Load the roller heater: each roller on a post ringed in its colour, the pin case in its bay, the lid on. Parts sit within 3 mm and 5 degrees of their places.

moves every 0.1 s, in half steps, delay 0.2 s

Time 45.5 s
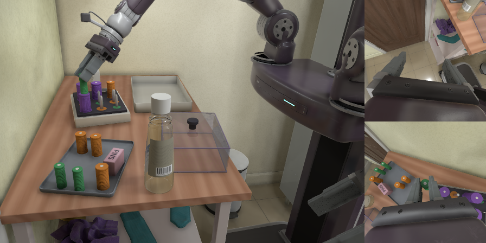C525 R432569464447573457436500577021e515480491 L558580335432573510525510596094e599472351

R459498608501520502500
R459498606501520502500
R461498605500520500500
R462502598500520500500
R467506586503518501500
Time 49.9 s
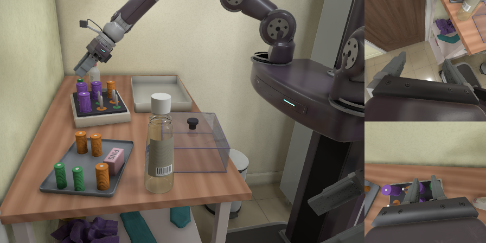C525 R419577498439573468453499588039e509491505 L558580335432573510525510596094e599472351

R545498393500478500500
R545498393500476500500
R547500392499476498500
R546500395499478498500
R546500395499476498500
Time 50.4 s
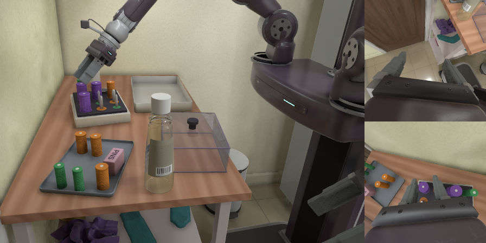C525 R430576470447573457436499577039e512485492 L558580335432573510525510596094e599472351

R546500395499476498500
R546498395500478500500
R546498397500478500500
R546498397499478498500
R546498397499478498500
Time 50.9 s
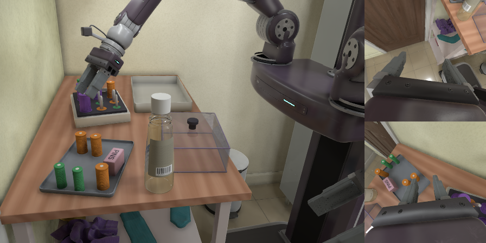C525 R442576441458574448422499562039e515483479 L558580335432573510525510596094e599472351

R545498399500476500500
R545498399498476501500
R545498399498478501500
R545500399500478500500
R544510402499478498500
